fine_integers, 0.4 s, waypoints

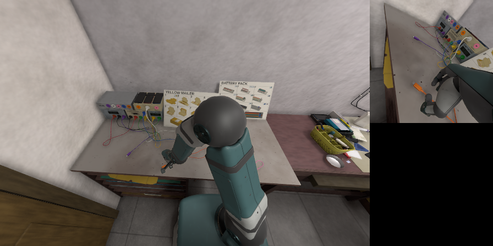R 344 294 39, -11 2 -99, 81 59 -8, 14, tips 17 26 106, 17 68 108, 7 43 74. Base. Camera 19 177 757, 68 3 -74, 4 -100 0
34413,29388,3904,-13803,-26984,478,1417,1750,2644,10626,1726,6795,10811,653,4327,7376,0,0,0

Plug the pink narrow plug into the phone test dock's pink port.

33517,24549,5376,-18281,-20778,1678,1426,1754,2611,10629,1728,6810,10807,653,4329,7388,-2,0,2
